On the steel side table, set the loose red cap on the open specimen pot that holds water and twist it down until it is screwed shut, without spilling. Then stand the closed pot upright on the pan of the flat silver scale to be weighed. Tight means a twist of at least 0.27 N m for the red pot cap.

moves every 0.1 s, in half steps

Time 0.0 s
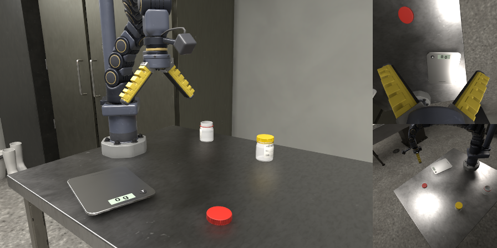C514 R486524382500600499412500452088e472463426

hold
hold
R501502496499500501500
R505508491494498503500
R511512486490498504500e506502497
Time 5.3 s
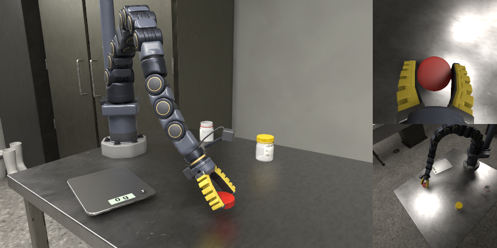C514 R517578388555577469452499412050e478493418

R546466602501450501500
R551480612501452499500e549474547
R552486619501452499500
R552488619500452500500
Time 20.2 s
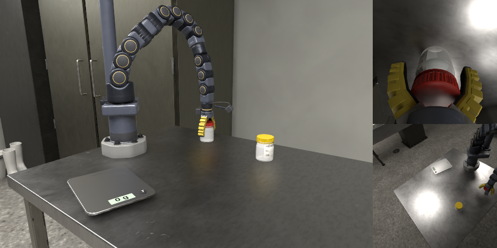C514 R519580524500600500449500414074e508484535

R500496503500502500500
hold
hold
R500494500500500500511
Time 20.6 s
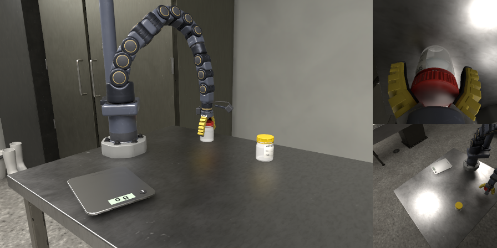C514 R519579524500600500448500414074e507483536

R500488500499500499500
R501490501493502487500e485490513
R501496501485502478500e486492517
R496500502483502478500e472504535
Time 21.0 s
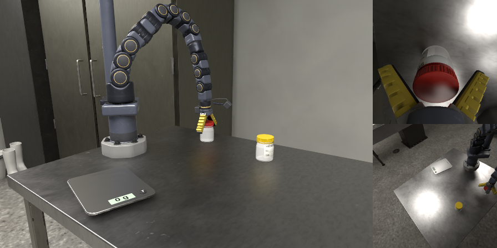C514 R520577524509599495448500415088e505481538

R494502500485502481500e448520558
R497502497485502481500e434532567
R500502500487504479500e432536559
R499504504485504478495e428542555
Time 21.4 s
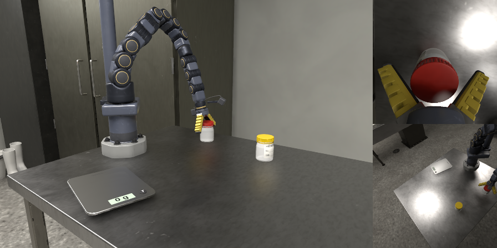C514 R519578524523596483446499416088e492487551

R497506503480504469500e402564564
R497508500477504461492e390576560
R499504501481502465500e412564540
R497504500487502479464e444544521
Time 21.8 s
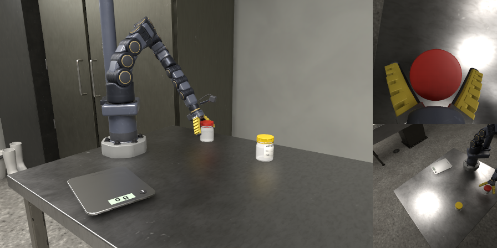C514 R519579524546583469444500417080e471501562

R500502500493502490500
R501500501498502496500
R500500500
hold
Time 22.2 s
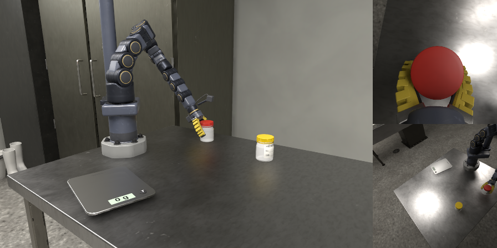C514 R519579525549580466443500418051e468504563

hold
R500498497
R505486480500508500500
R510472460500516500500
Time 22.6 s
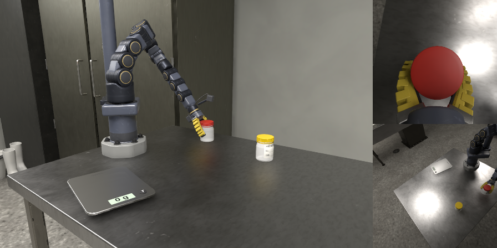C514 R519578523549580465441500419050e469503563

R514464439500524500500
R515462420500530500500
R513468402500536500500
R509478392500540500500
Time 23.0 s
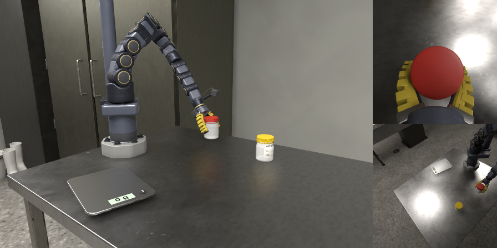C514 R522570506540580456425500434050e483494555

R502488383497544500500
R493496380497546500500
R480500382500546500500
R469500385501548499500
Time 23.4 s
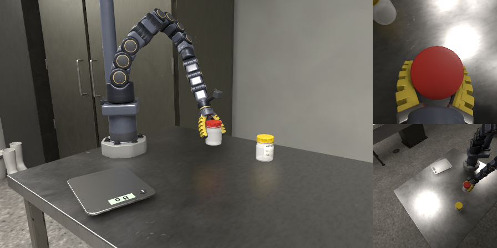C514 R521569480522580444407500463050e500491538

R459500386500548500500
R452500388500546500500
R442500392500546500500
R433498400499546499500
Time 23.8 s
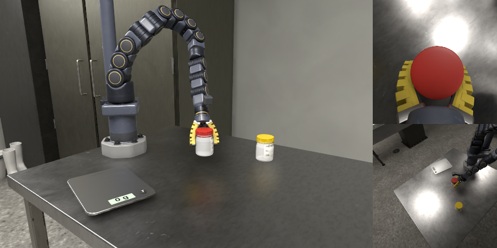C514 R510569456501581441400500498050e510490515

R423498407497546500500
R416498414499548501500
R409500421500548500500
R404500427500546500500
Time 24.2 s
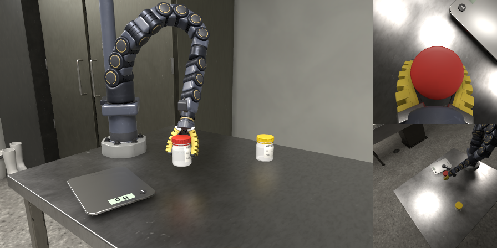C514 R492569436480580444406500533050e512490492

R397500434500548500500
R394498446500548500500
R390500459500546500500
R392500468500544500500
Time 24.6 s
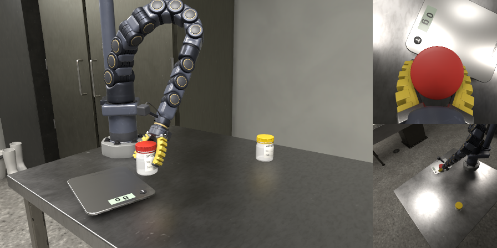C514 R468569424461580455424500565050e506489469

R399502478500540500500
R409504485500536500500
R431504492499528501500
R453502497499520501500
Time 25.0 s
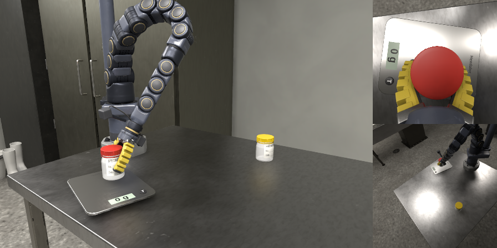C514 R449570421450580467444500583050e497490454

R477500498500510500500
hold
hold
hold
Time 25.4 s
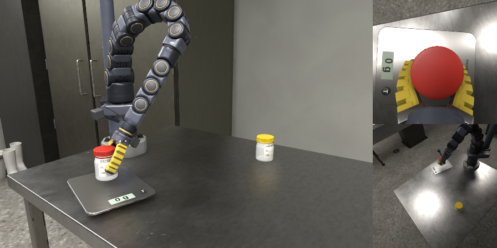C514 R446570421449580469448500585050e495490451

R500510500
R500520500
R500522500
R501520501
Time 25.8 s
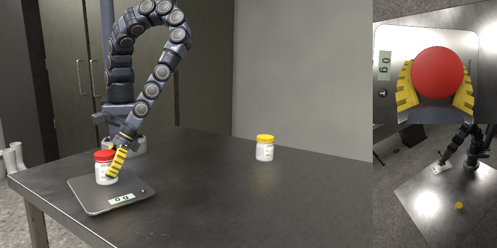C514 R446573420449580469448500585050e496494451

R500514503
hold
hold
R499502501500500500532
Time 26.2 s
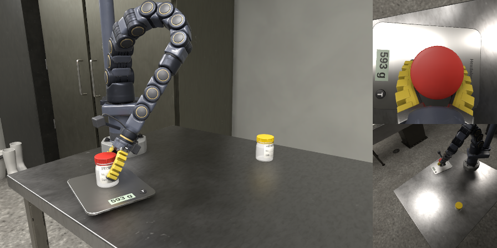C514 R446575421449580469448500585050e496496451

hold
hold
hold
R501496501
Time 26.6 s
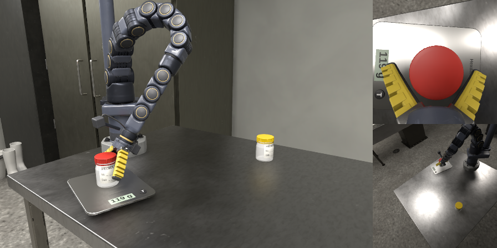C514 R446575421449580469448500585085e496496452

R513480507
R526458514500500500503
R537430519
R543408522
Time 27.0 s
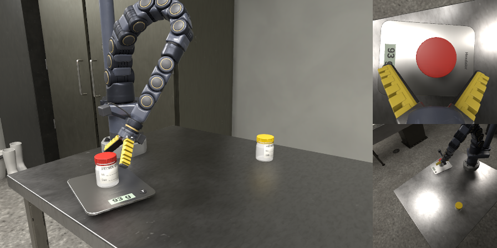C514 R450566424449580469448500585088e497484455

R540402522
R532406519
R521426512
R513450507
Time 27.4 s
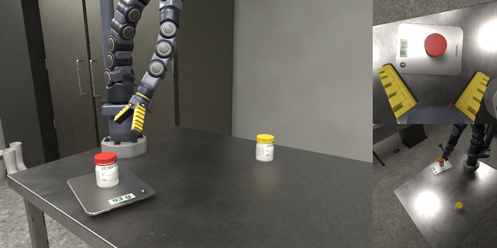C514 R457547428450581469448500585088e489461461

R506476503
hold
R500500500
hold
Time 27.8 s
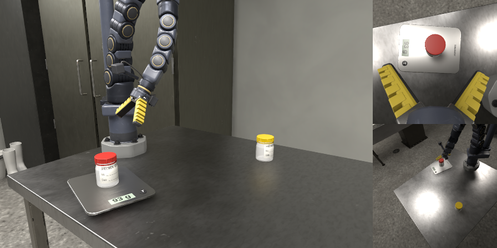C514 R458544428449580469448500585088e487458462

hold
hold
hold
hold
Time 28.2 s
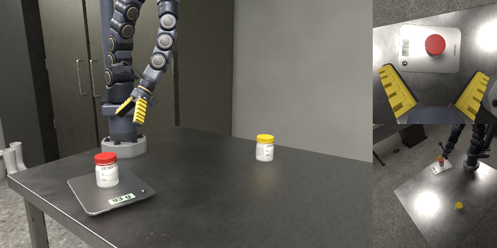C514 R458544428449580469448500585088e487458462

hold
hold
hold
hold
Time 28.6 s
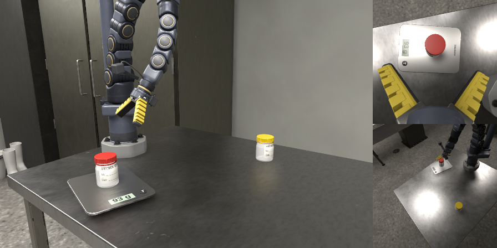C514 R458544428449580469448500585088e487458462

done
